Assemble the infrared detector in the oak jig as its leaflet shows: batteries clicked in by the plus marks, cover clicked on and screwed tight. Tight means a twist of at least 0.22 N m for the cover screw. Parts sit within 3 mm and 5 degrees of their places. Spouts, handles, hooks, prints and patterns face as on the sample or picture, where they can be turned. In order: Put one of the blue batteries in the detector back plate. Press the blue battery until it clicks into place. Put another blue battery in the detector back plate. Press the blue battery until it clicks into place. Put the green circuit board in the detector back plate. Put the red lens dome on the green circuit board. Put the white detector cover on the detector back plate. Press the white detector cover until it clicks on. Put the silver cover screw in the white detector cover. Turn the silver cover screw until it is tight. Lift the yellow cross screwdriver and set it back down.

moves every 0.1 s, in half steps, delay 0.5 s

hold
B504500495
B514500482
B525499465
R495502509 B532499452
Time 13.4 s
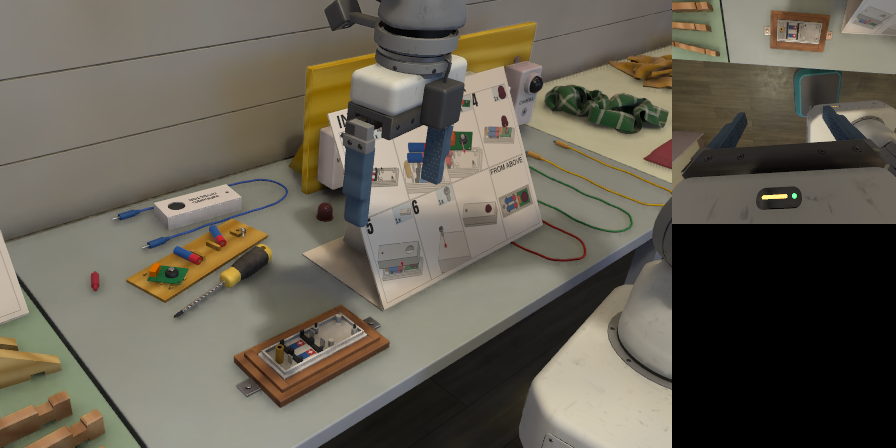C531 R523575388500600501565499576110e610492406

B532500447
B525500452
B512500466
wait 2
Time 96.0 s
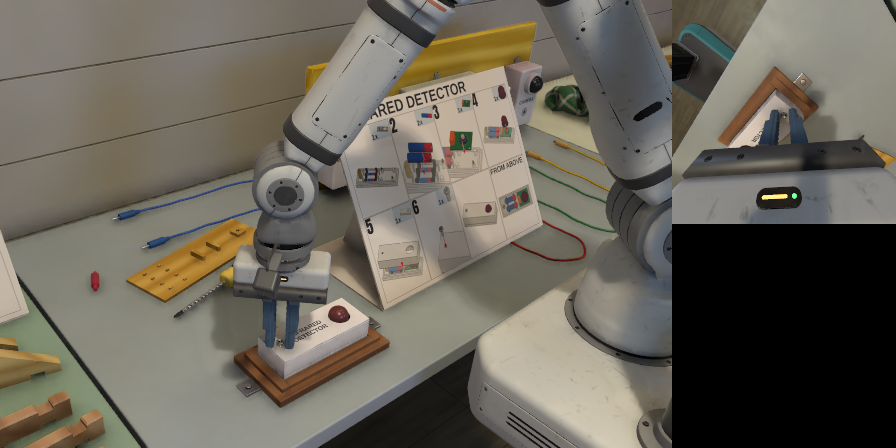C531 R495643414500600500400500495014e550510417

R500500500500464500500
hold
hold
R500500500500502500486
hold
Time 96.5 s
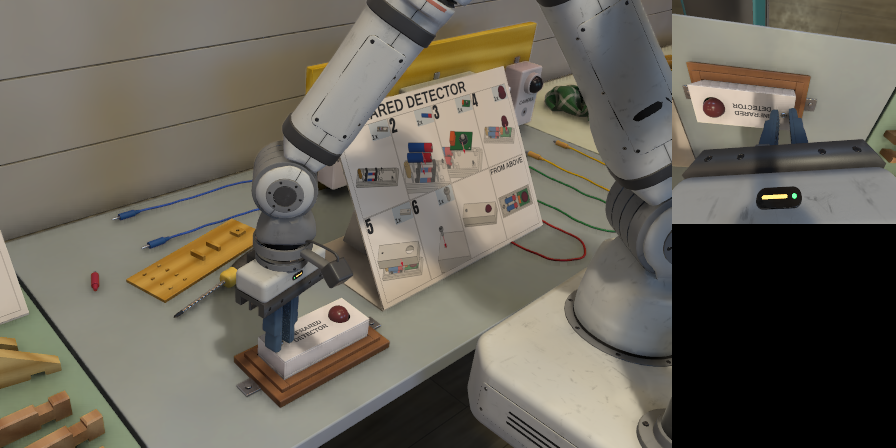C531 R495643414500600500444500417014e550510417

hold
hold
hold
hold
hold
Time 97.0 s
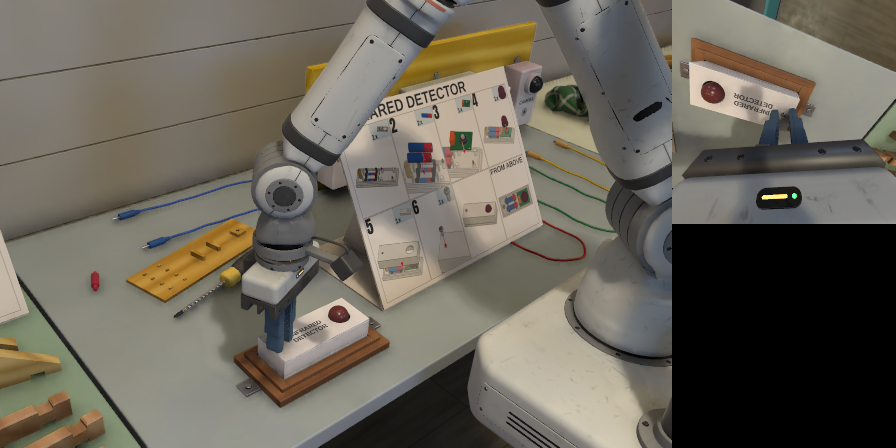C531 R495643414500600500458500409014e550510417

hold
hold
hold
R500498500500516500500
R500498500500536500500
R500498500500566500500
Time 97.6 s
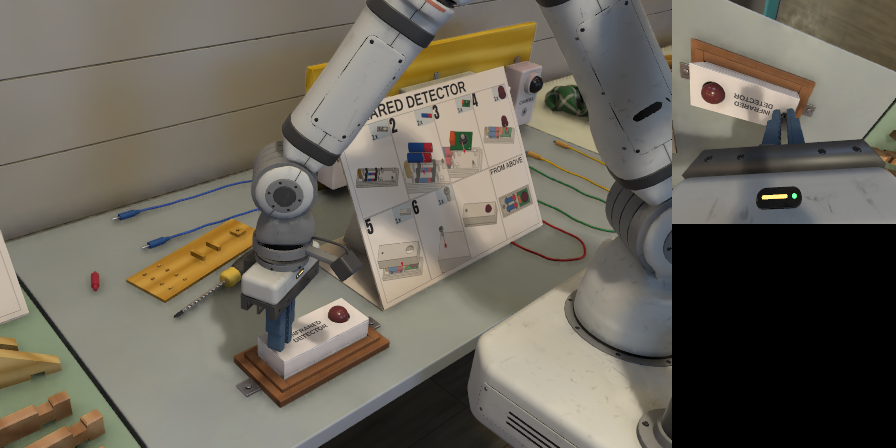C531 R495643414500600500458500409008e550510417

R502500501500592500500
R500500500500606500500
R500498500500608500500
R500498500500608500500
R500498500500608500500
R500500500500608500500
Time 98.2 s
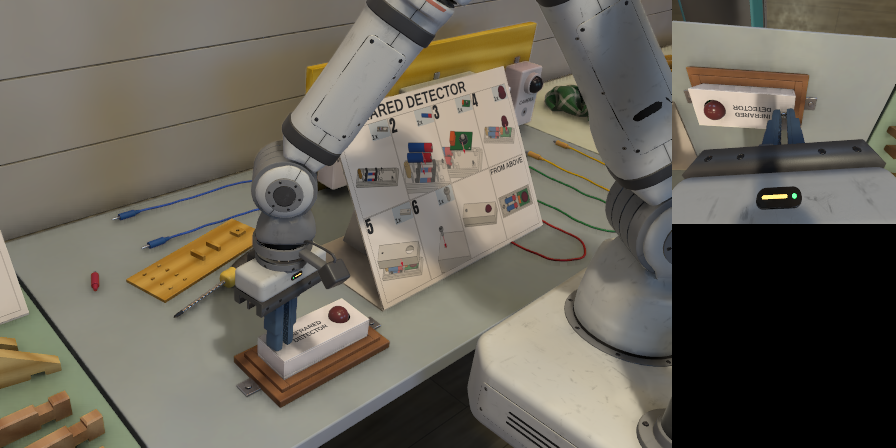C531 R495643414500600500429500430008e550510417

R500500500500608500500
R500500500500608500500
R500498500500608500500
R500498500500608500500
R500498500500608500500
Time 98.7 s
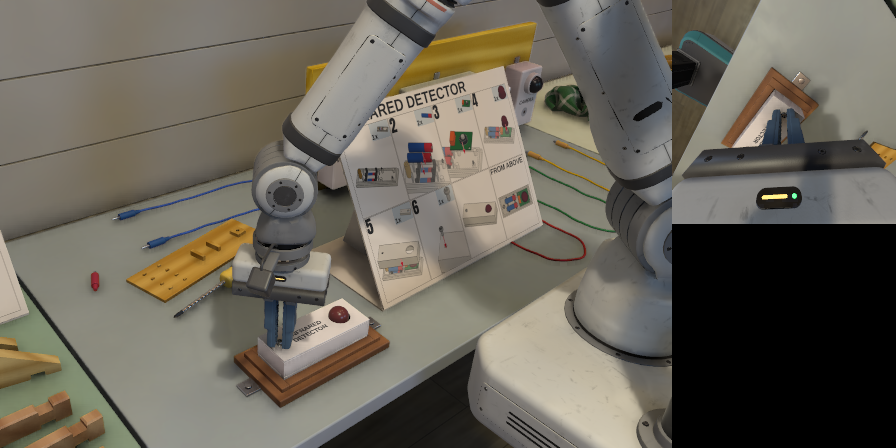C531 R495643414500600500402500521008e550510416

R500500500500608500500
R500500500500608500500
R500500500500608500500
R500498500499608502500
R500498500499608502500
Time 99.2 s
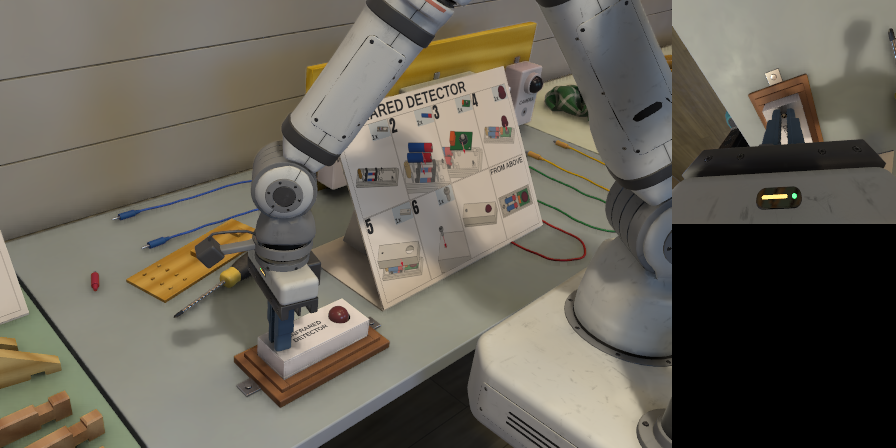C531 R495643414500600501464500593008e550510416

R500498500500608500500
R500500500500608500500
R500500500500608500500
R502500501500608500500
R502500501500608500500
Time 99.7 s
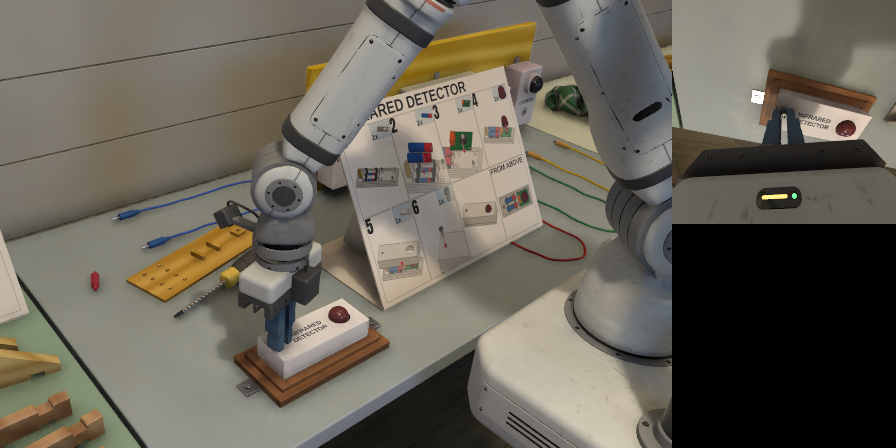C531 R495643413500600500558500581008e550510416

R500498500500608500500
R500498500500606500500
R500498500500588500500
R500500500500564500510
R500500500500534500506
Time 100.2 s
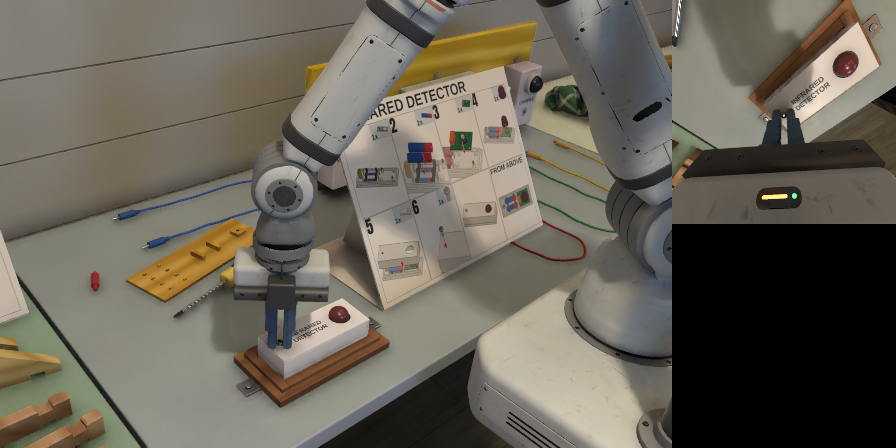C531 R495643414500600500600500496008e550510417

hold
hold
hold
hold
R500498500500484500500
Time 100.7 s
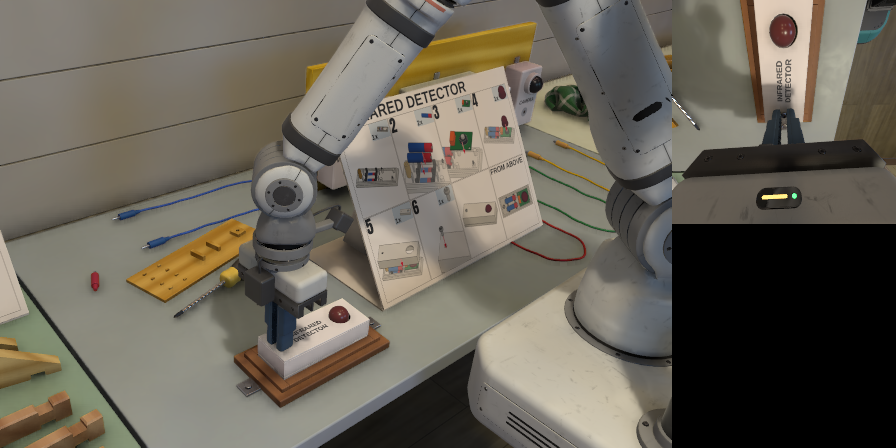C531 R495643414500600500569500427008e550510417

R500498500500464500500
R500500500500434500500
R500500500500408500500
R500500500500394500500
R500500500500392500500
R500500500500392500500
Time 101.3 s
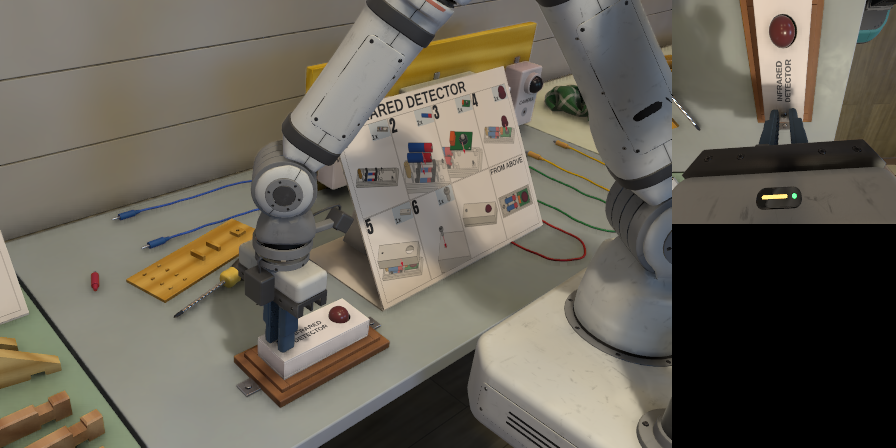C531 R495643414500600500573500432014e550510417

R500500500500392500500
R500500500500392500500
R500500500500392500500
R500500500500392500500
R502498501500392500500
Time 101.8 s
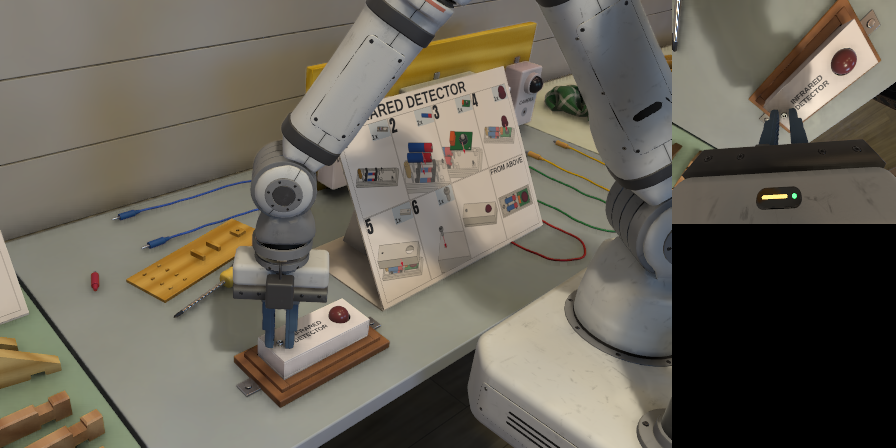C531 R495643414500600500599500512014e550510417

R502498501500392500500
R500500500500392500500
R500500500500392500500
R500500500500392500500
R500500500500392500500
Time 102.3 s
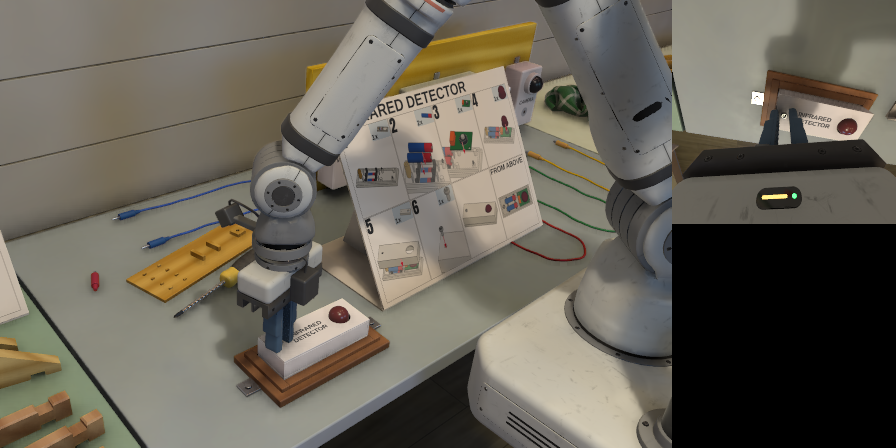C531 R495643414500600500545500590014e550510417

R500500500500392500500
R500500500500392500500
R500500500500392500500
R500500500500392500500
R500500500499392502500
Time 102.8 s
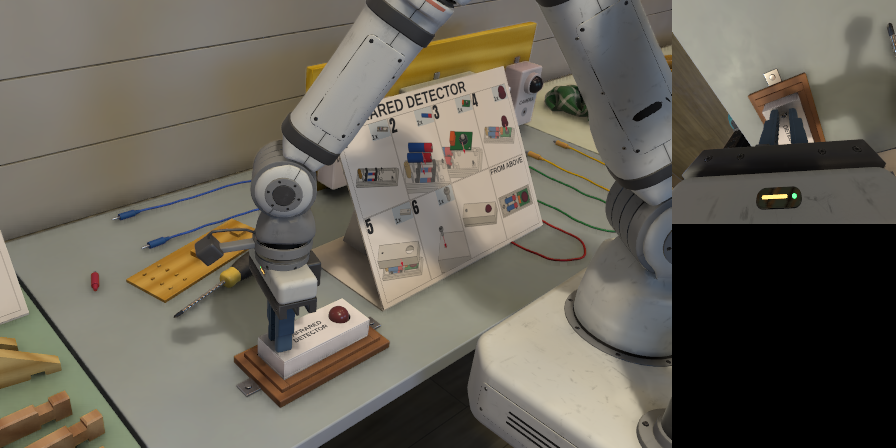C531 R495643414501600500441500581014e550510417

R501498498499392502500
R500498500502392501500
R500500500502392501500
R500500500500396500500
R502500501500414500500
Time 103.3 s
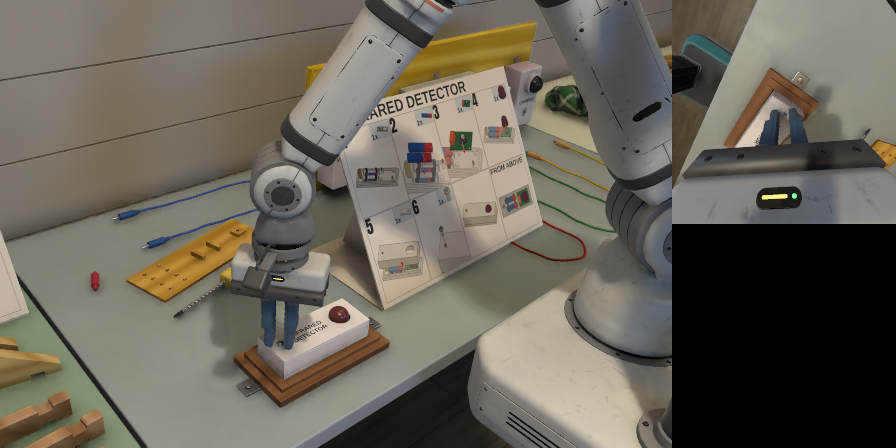C531 R495643414501600500400501505014e550510417

R500500500500438500500
R500500500500466500500
hold
hold
R500498500500500500486
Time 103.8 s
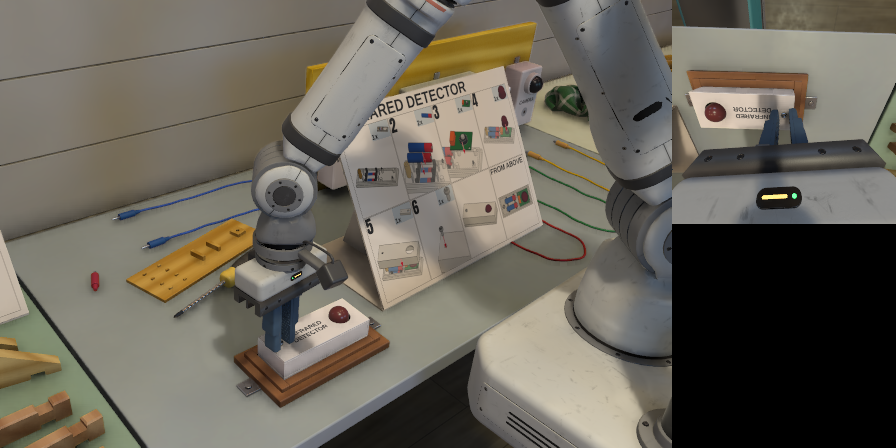C531 R495643414500600500439500421014e550510417

hold
hold
R500500500
hold
hold
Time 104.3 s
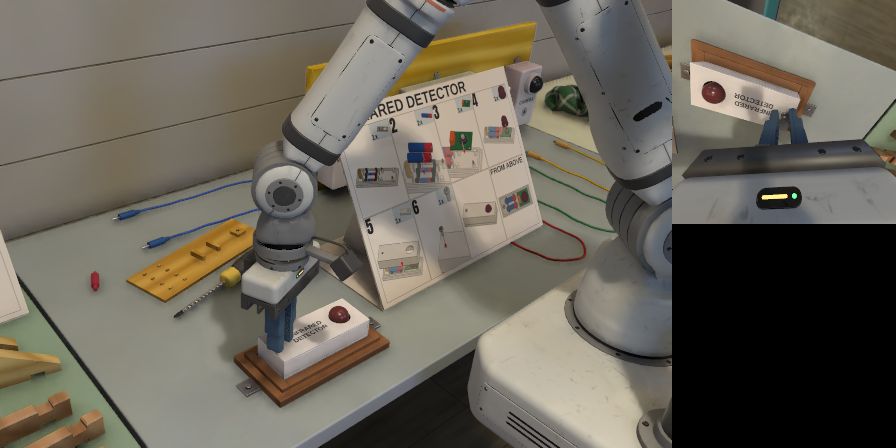C531 R495643414500600500457500410011e550510417

R500500500500516500500
R500500500500538500500
R500500500500568500500
R500500500500592500500
R500500500500604500500
R500500500500608500500
R500500500500608500500
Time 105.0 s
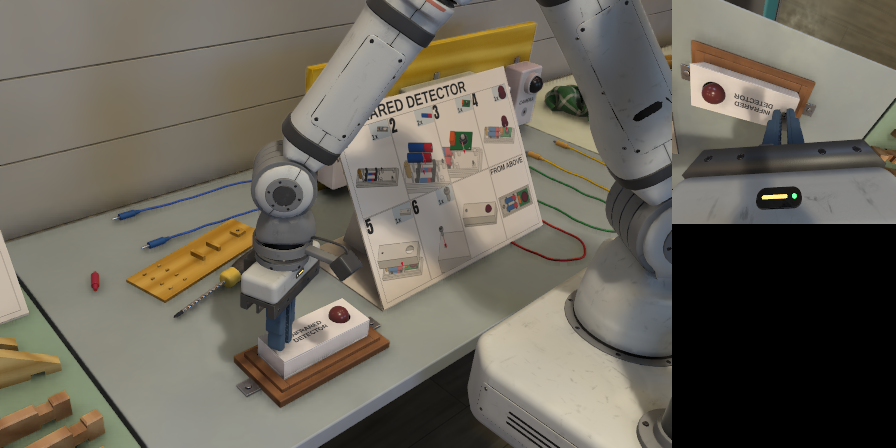C531 R495643414500600500454500411007e550510417

R500500500500608500500
R500500500500608500500
R500500500500608500500
R500500500500608500500
R500500500500608500500
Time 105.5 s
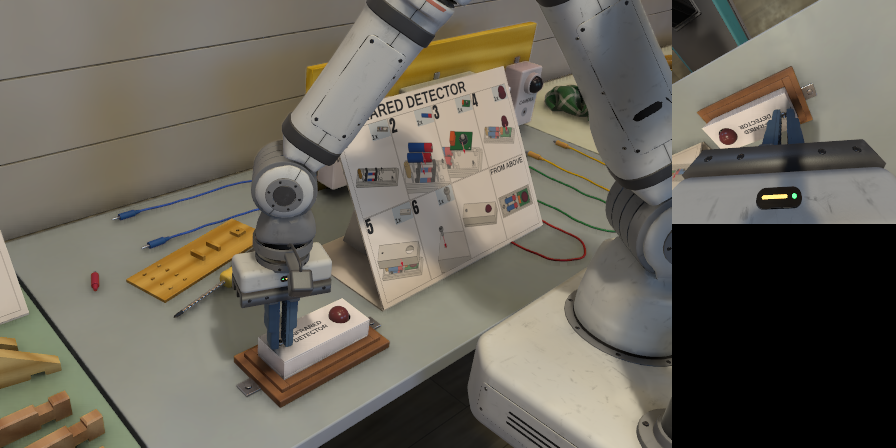C531 R495643414500600500404500473007e550510417

R500500500500608500500
R500500500500608500500
R500500500500608500500
R500500500500608500500
R500500500500608500500
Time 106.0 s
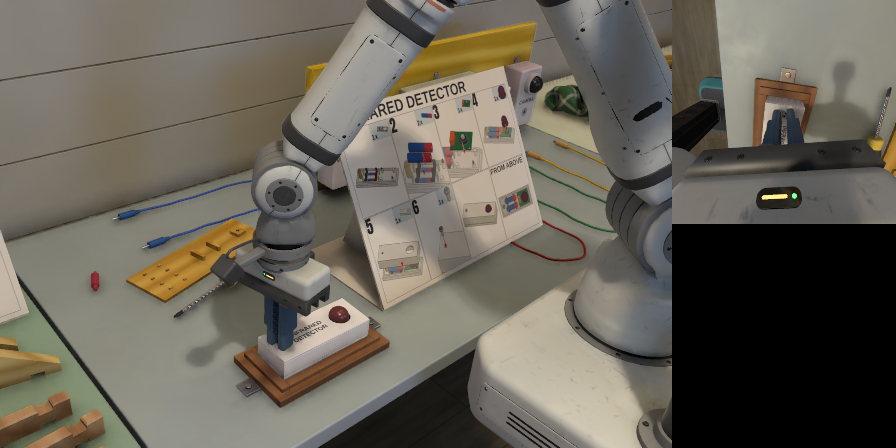C531 R495643414500600500424500565007e550510416

R500500500500608500500
R500500500500608500500
R500500500500608500500
R500500500500608500500
R500498500500608500500
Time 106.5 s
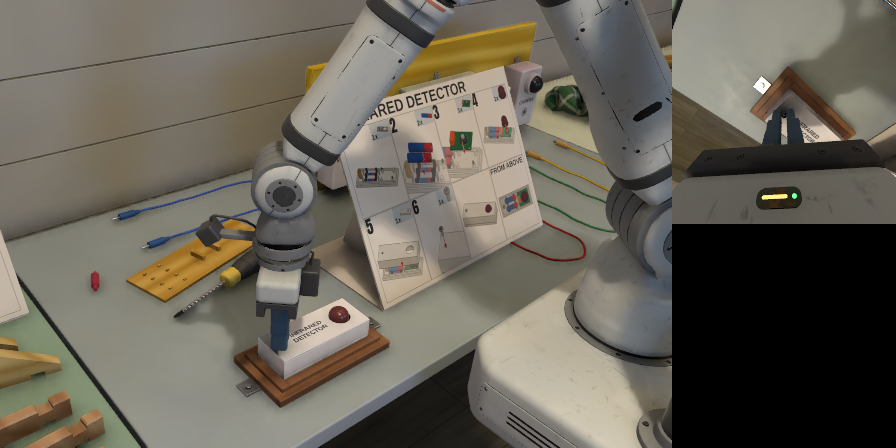C531 R495643414501600500523499597007e550510416

R500498500500608500500
R500500500500608500500
R500500500500608500500
R500498500500604500500
R500498500500586500500
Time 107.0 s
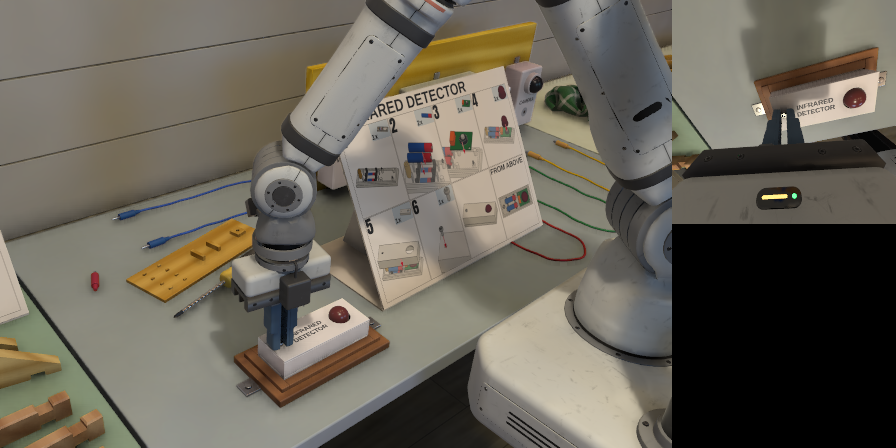C531 R495643414501600500594499534007e550510417

R500500500500562500510
R500500500500534500507
hold
R500498500502502501500
hold
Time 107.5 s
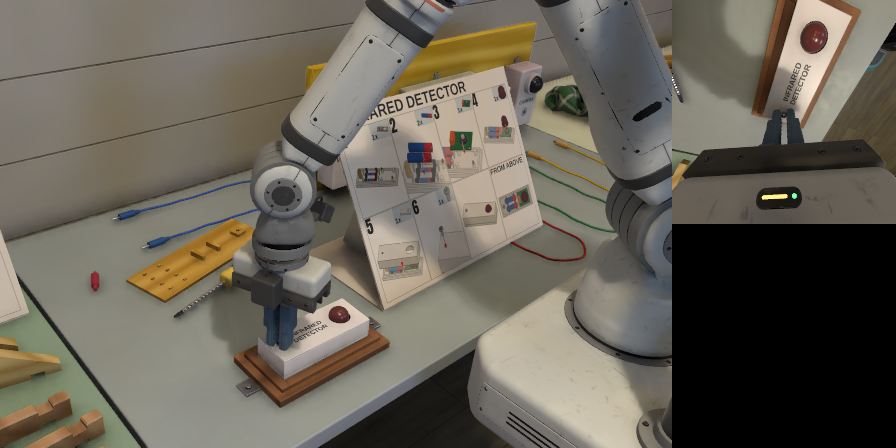C531 R495643414501600500582499442007e550510417

R500500500500500500500
hold
hold
hold
R501500498500484500500
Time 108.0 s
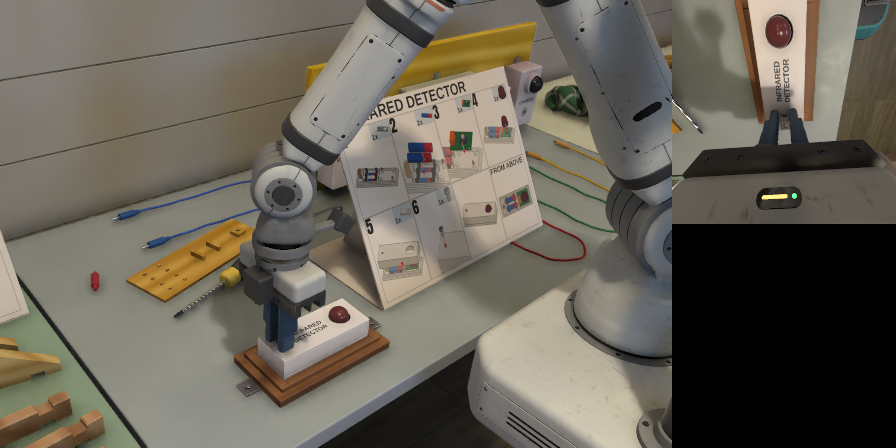C531 R495643414500600500567500426014e550510417

R500500500500462500500
R500500500500432500500
R500500500500408500500
R500500500500396500500
R502500501500392500500
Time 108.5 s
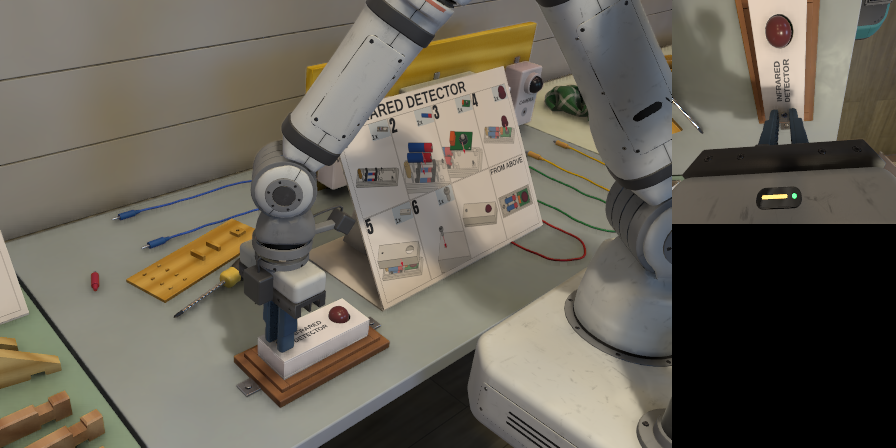C531 R495643414500600500567500426014e550510417

R502500501500392500500
R500500500500394500500
R500498500500394500500
R500498500500392500500
R500500500500392500500
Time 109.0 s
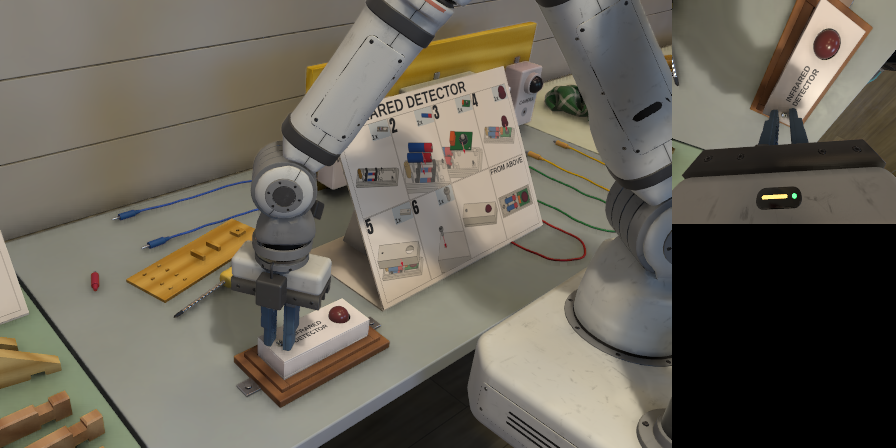C531 R495643414500600500598500482014e550510417

R500500500500392500500
R500500500500392500500
R500500500500392500500
R500500500502392501500
R500500500502392501500
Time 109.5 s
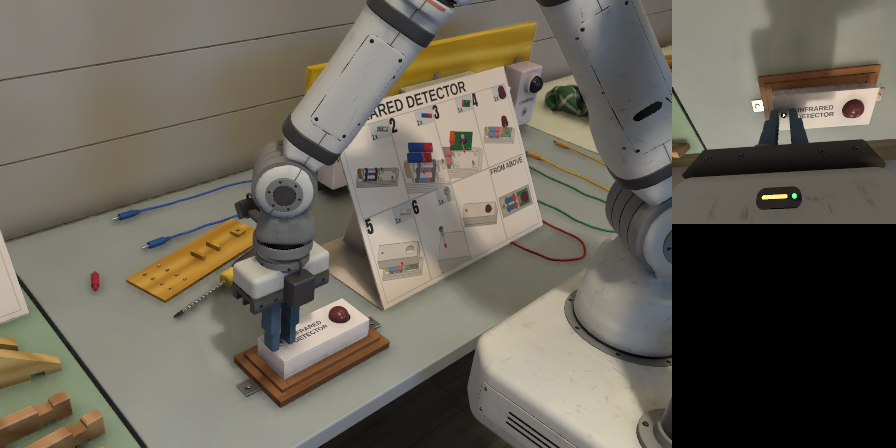C531 R495643414500600500569500572014e550510417

R501500498500394500500
R500500500500394500500
R500500500500392500500
R500498500500392500500
R500498500500392500500
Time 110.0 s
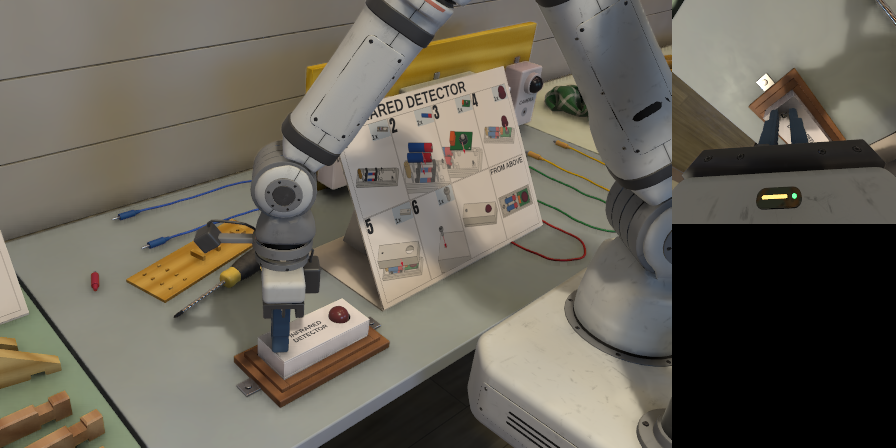C531 R495643414500600500478500597014e550510417

R500500500500392500500
R500500500502392501500
R500500500502394501500
R500500500500394500500
R500500500500396500500
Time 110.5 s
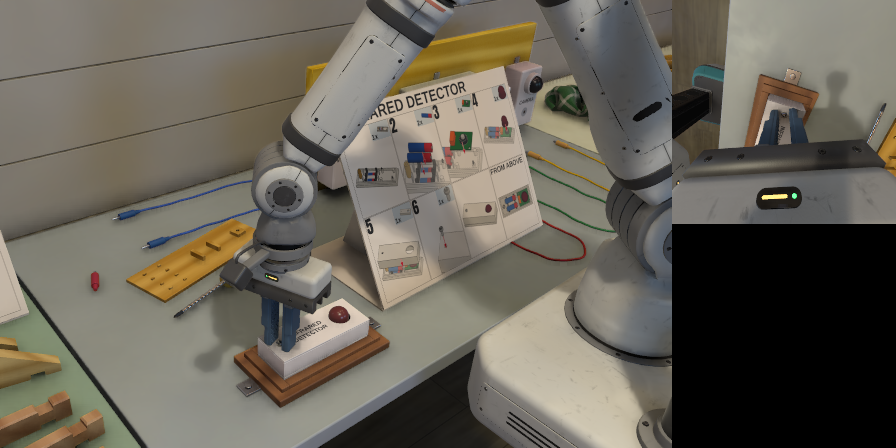C531 R495643413500600500403500526014e550510417

R500500500500414500500
R502498501500436500500
R500498500500466500500
R500500500500488500500
hold
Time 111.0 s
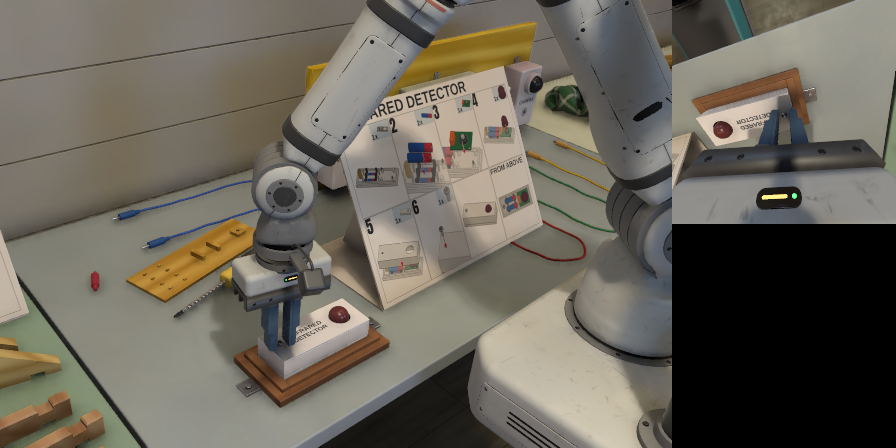C531 R495643414500600500419500442014e550510416

R500500500500500500486
hold
hold
hold
hold
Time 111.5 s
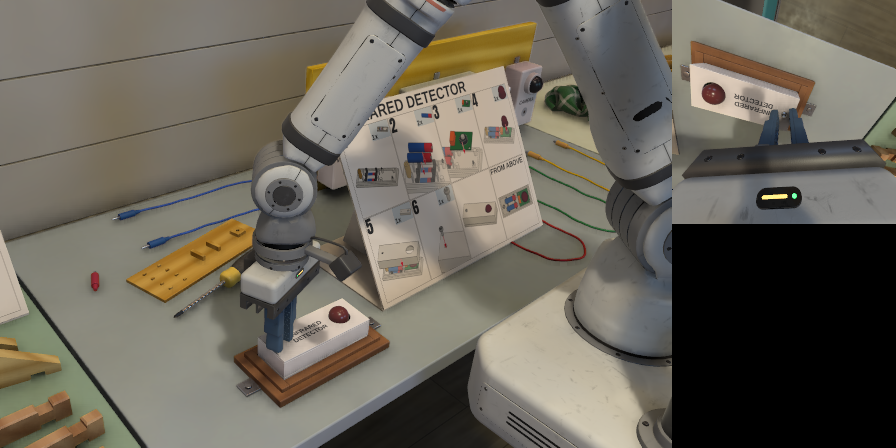C531 R495643414500600500456500410014e550510417

hold
R500500500500516500500
R500500500500538500500
R500500500500568500500
R500500500500592500500
R500500500500604500500
